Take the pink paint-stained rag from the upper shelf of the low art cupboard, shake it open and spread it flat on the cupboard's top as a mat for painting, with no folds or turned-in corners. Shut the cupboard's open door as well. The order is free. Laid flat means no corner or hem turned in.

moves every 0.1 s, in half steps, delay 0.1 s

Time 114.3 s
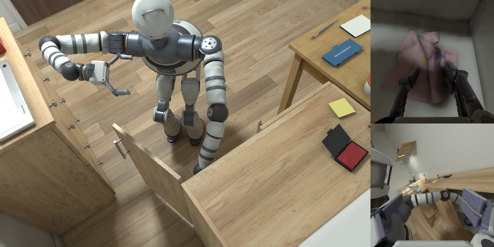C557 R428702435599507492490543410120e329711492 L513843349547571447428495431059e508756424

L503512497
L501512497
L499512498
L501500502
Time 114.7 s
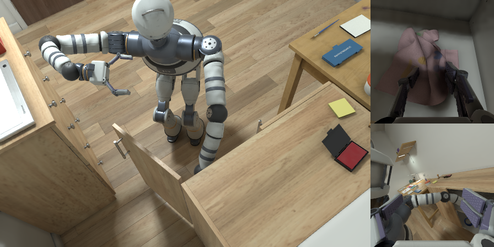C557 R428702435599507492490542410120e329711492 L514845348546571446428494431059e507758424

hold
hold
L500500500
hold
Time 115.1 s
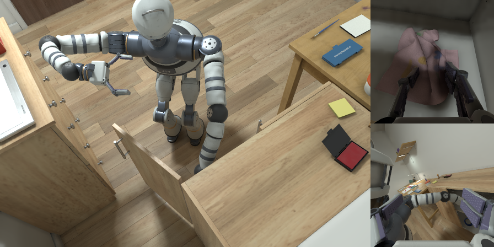C557 R428702435599507492490542410120e329711492 L514845348545571446427494431059e507758424

hold
L500498500
L500498500502500499490
L500498500502500499490
L500498500500500500490
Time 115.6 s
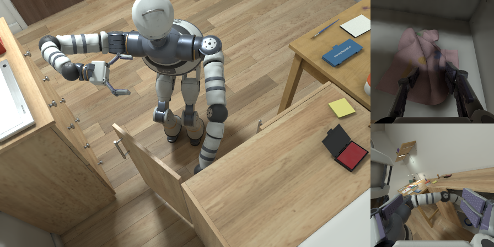C557 R428702435599507492490543410120e329711492 L514844348546571446428495431059e507757424

hold
hold
L500500500500500500490
L500500500500500500490
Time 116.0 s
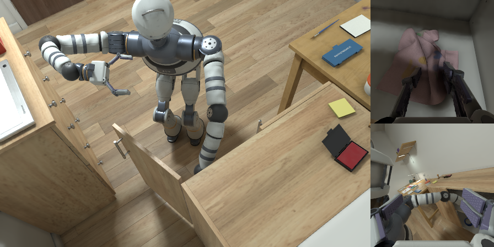C557 R428702435599507492490542410120e329711492 L514844348545571446427494431049e507757424

L500500500500500500490
L500500500500500500490
L500500500500500500490
hold
L500502500500500500490
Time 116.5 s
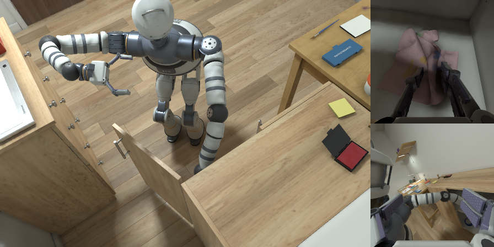C557 R428702435599507492490543410120e329711492 L514844348545571446427494431037e507757424

L500502500500500500490
L500502500500500500490
L500500500502500499491
L500500500502500499491
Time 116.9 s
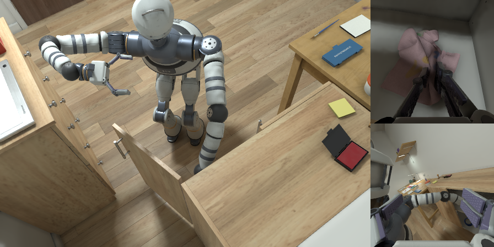C557 R428702435599507492490542410120e329711492 L514844348545571446428494431018e507757424

L500500500500500500495
hold
hold
hold
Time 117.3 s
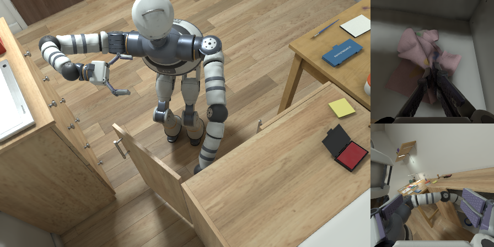C557 R428702435599507492490543410120e329711492 L514844348545571446428494431003e507757424

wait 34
L499496503
L496488506
L490476514
L483464520
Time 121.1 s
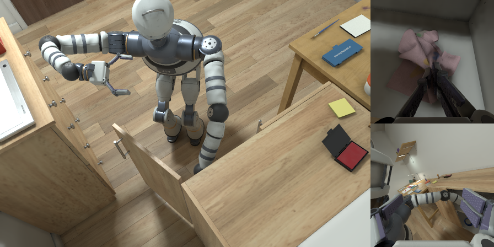C557 R428702435599507492490543410120e329711492 L513843349545571446427494431003e508756424

L476454524
L474448529501502497500
L468444538501510496500
L464442545501516496500
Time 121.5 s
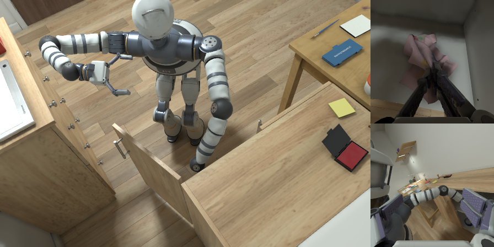C557 R428702435599507492490543410120e329711492 L509834354545571445426495432003e512746422

L458440551500524494500
L455438557502530493500
L454436559502532493500
L454430559502528493500
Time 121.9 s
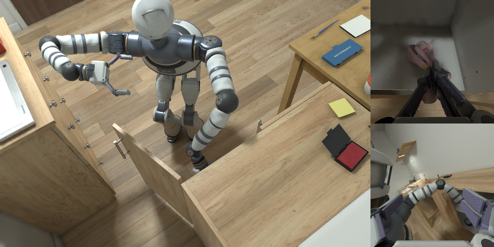C557 R428702435599507492490543410120e329711492 L501823364538569438416497446003e517734421

L455424557503524495500
L457418554503518497500
L458414551502516499500
L457412550502512499500
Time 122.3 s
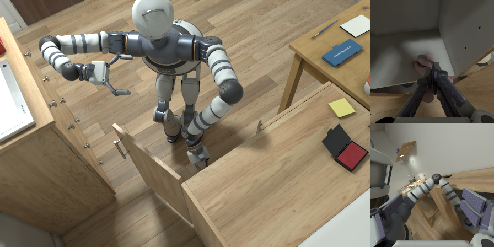C557 R428702435599507492490543410120e329711492 L492806376529569433408500460003e521718424

L460418545502512499500e500434519
L466430538502510499500
L476448529
L485466518502504499500
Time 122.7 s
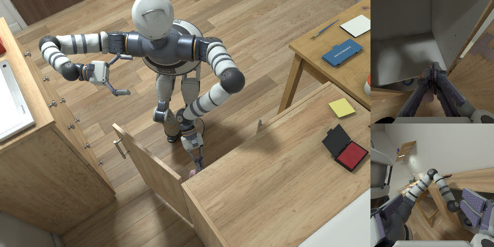C557 R428702435599507492490543410120e329711492 L486793384524569432406500467003e522707427

L492484509
hold
hold
hold
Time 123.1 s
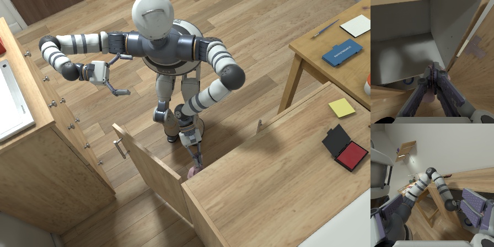C557 R428702435599507492490543410120e329711492 L485791385524570432405500467003e522706428

hold
hold
hold
hold
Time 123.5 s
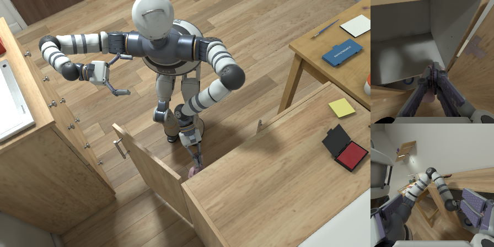C557 R428702435599507492490543410120e329711492 L485791385524570432405500467003e522706428

R500494500e501486504 L497492499e502498499
R501480502e505464509 L497478499498500501500e507490502
R501462504498500501500e509438514 L499460498e512478505
R501448504e512424517 L502446499e513464508
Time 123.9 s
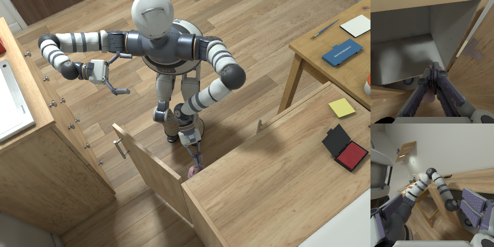C557 R428700435599507492490542410120e330709492 L484788384524569432406500467003e522705428

R501436504498500501500e514418517 L501434497498500501500e514454510
R501442502e511422515 L499440498e508454510
R501444502498500501500e511424513 L499442498e505454509
R501448502e511426513 L500446500e501452510
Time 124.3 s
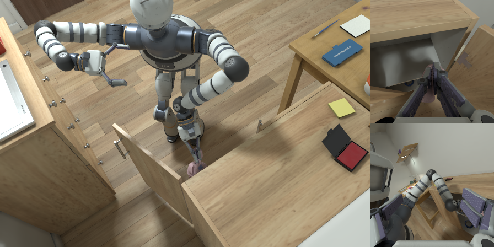C557 R428688436599507492490541410120e332694495 L485776384524569431406499467003e525697430

R501446502e513424515 L500444500e502450512
R501450502e513426515 L500450500e500452513
R500452500e515424514 L499454503e498456513
R499458498e519422513 L499458503e496456514
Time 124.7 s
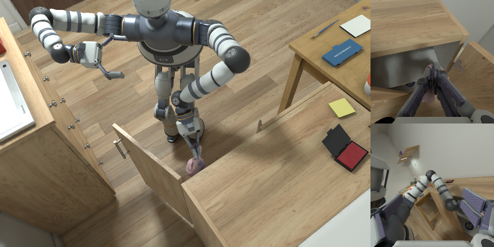C557 R428678436599507492490541409120e334680498 L485766384524569431406499467003e525688432

R498472494502500499500e520426510 L501474504e494466513
R499494490504502501500e518448503 L501498504504500499500e494486506
R499504492e510474499 L501510502e498502501
R498506494e504494499
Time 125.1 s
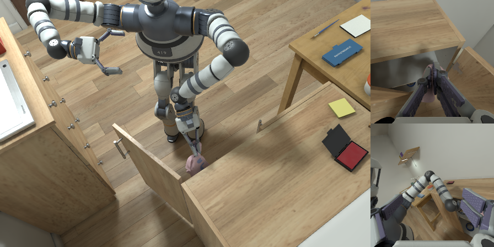C557 R428674436599507492490542410120e338667499 L485762384524569432406500467003e524682434

R500498500500500500500
hold
R501496502
hold
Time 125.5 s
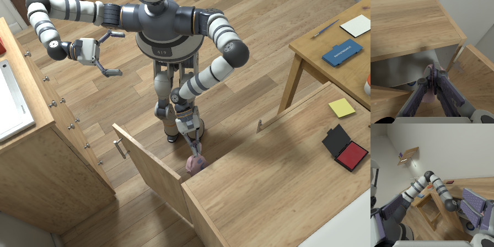C557 R428674435599507492490543410120e338666499 L485763385524570432406500467003e524683434

hold
hold
hold
hold
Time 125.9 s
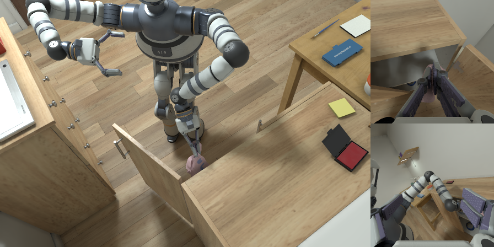C557 R428674435599507492490543410120e338666499 L485763385524570432406500467003e524683434

hold
hold
R507510489501506502497 L500490500500502500500
R511524475502512506500e499508490 L498478501497506499500
R517536463502516508500e501510483 L496456499496508499500
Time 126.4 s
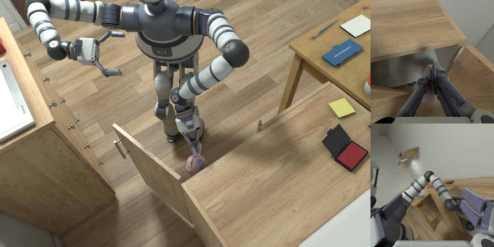C557 R428675435599507491489543410120e338666499 L485763385524570432406500467003e524683434

R517542457503520510485 L493436498494512500500
R520548451503524510500 L492410494492516501500
R521554447502526512491 L490392495491520499500
R519562443501530515500 L488378495489524499500
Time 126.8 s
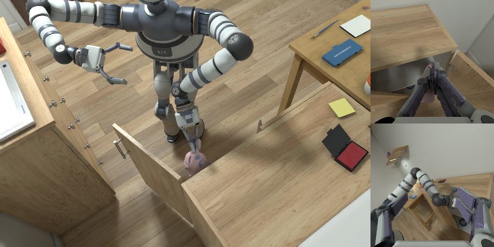C557 R432684426597514478474544414102e340667494 L483750384517566427403499476003e530674439

R517568442501532516492 L488372495489524499500
R513572443501534516500 L488370495487524500500
R511574442499534517490 L487368494487524498500
R507576445498536520500 L487370494487524498500e541474548
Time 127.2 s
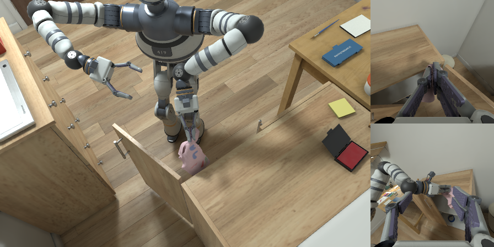C557 R435695416590522462456541420089e342668490 L481729384507562422401498490003e537666447

R506574446496538520489 L487370494489524499500e545500534
R501572451496538520500 L486372494489524499500e543516522
R498570454494538519489 L483372493487524500500e532516515
R492568463494538519500 L471382488487526500500e513504508
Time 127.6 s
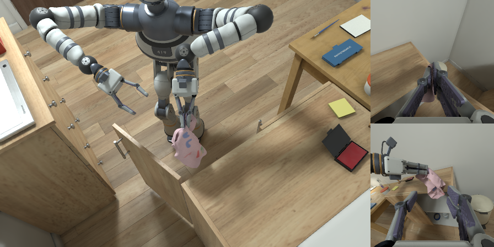C557 R436708406576531443435533432068e344672483 L479704383495556417400499506003e545664454

R490560468491538518490 L456392487485526501500e496502495
R488552475491536518500 L437410480486526502500e478496484
R485548480490536516496 L419428476487526504500e463492476
R482538485488534514500 L400440471487528504500
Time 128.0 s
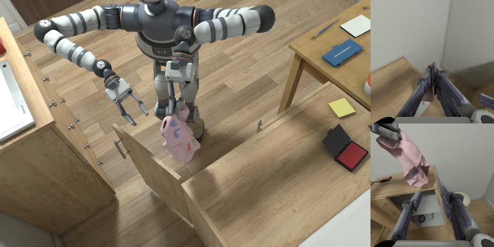C557 R434721399553536424416520450045e347682474 L469682380479548415403499524003e543664453

R480532492487534513500 L386446472485528505500
R480526496489532512500 L379452470485530507500
R480520502489530510500 L378458468485528507500
R479516507489528510500 L381458469485528507500
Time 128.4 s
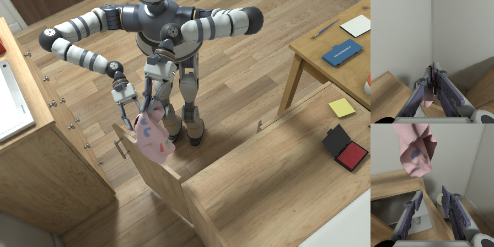C557 R431727397535534413406511466044e350685469 L452673376464542416408499539003e533662449

R478512509490526508500 L388462471487526506500
R478508511492524507500 L404466476489524506500
R481506512491524505500 L424474480491520505500
R483504514491522505500 L448484488492514502500
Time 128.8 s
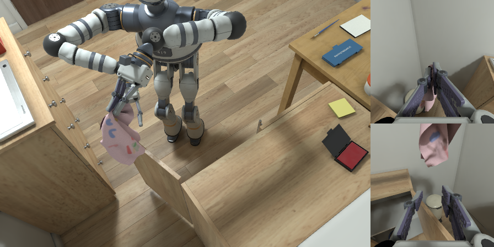C557 R426729399518529406402504482044e354688465 L431665370449534421416499554003e520661444

R483502514493518504500 L465490490495508504500
R483500514495516504500 L482496495
R487500513496514501500
hold
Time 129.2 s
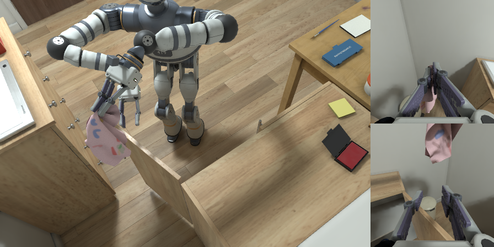C557 R423730402506525403400501494044e358689462 L423662369444531423419500559003e514662442

R497500503498504501500 L500502500
hold
hold
hold
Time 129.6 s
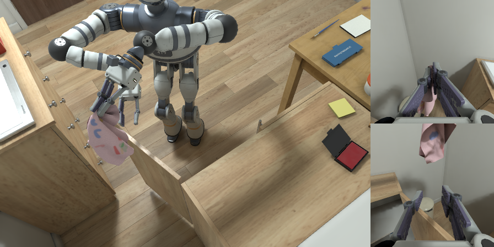C557 R422730403502524403400500498044e359690462 L423662369444531423419500559003e514662442

hold
hold
hold
hold
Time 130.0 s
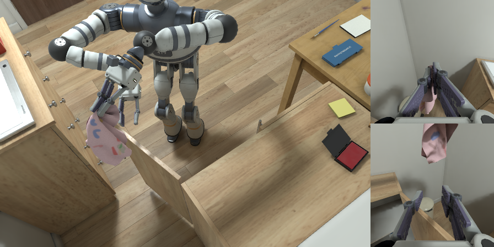C557 R422730403502524403400500498044e359690461 L423662369444531423419500559003e514662442

hold
hold
L523436495486500509500
L544380492475500514500
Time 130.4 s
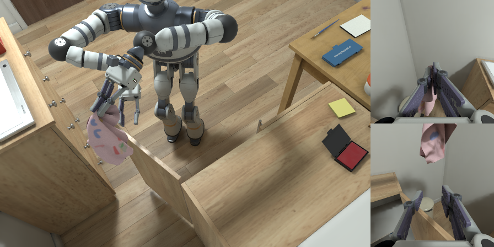C557 R422730403502524403400500498044e359690461 L423662369444531423419500559003e514662442

L548382493475500514500
L520460498491500505500
R499502498 L457612503522500484500
L408728513546500468500
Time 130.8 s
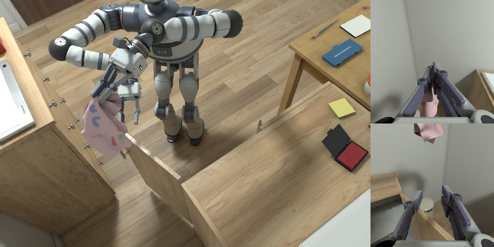C557 R422730403502524403400500498044e359690462 L429647368442518421419501559003e517660444

L413714518545500469500
L461594510520500485500
L541400495482500514500
L590276486454500534500
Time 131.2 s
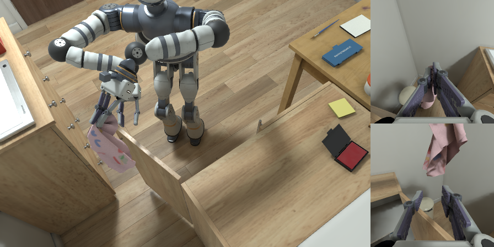C557 R422730403502524403400500498044e359690461 L417677370447543427419501559003e509663441

L588284486455500531500
L542404495479500513500
L461594504518500486500
L409724512545500469500
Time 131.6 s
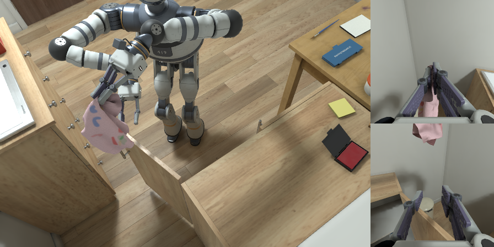C557 R422730403502524403400500498044e359690462 L430646368442518421419500559003e518659445

L413714516543500469500
L457606510
L515462501495500504500
L549386495478502516500
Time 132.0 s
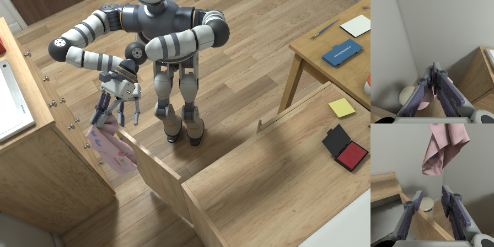C557 R422730402502524403400500498044e359690461 L416678370447544427419501559003e507664440

L544394492478502516500
L522448495
hold
hold
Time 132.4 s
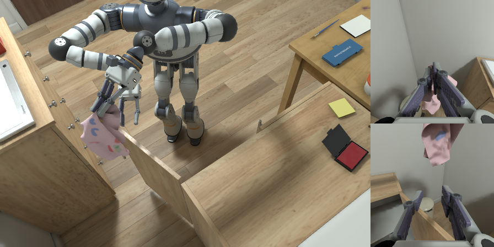C557 R422730403502524403400500498044e359690462 L423662369444531424420501560003e514661442

hold
hold
hold
hold
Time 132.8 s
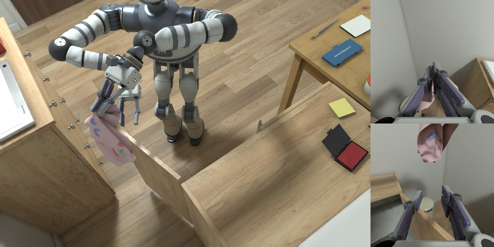C557 R422730403502524403400500498044e359690461 L423662369444531423420501559003e514661442

hold
hold
hold
hold
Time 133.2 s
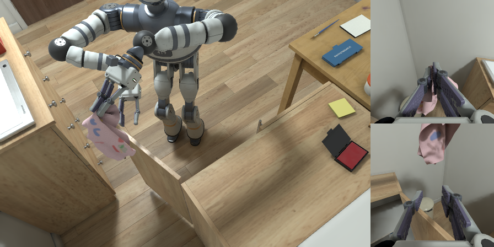C557 R422730403502524403400500498044e359690461 L423662369444531423420501559003e514661442

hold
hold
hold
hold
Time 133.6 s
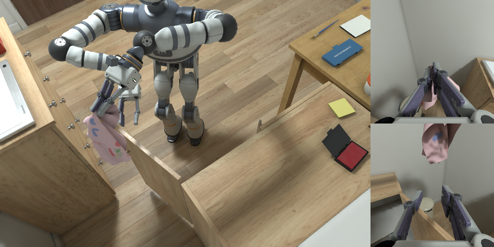C557 R422730403502524403400500498044e359690461 L423662369444531423420501559003e514661442

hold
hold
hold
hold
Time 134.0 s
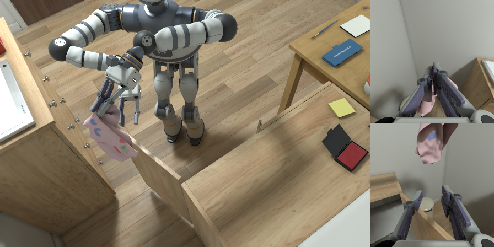C557 R422730403502524403400500498044e359690461 L423662369444531423420501559003e514661442

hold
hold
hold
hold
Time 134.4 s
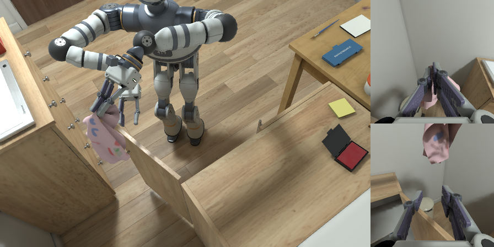C557 R422730403502524403400500498044e359690461 L423662369444531423420501559003e514661442

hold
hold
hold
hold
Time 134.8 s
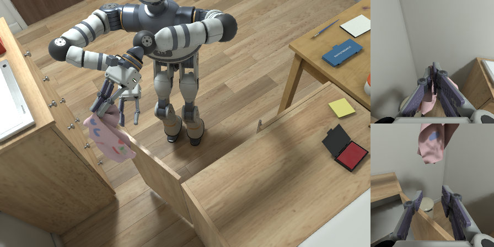C557 R422730403502524403400500498044e359690461 L423662369444531423420501559003e514661442

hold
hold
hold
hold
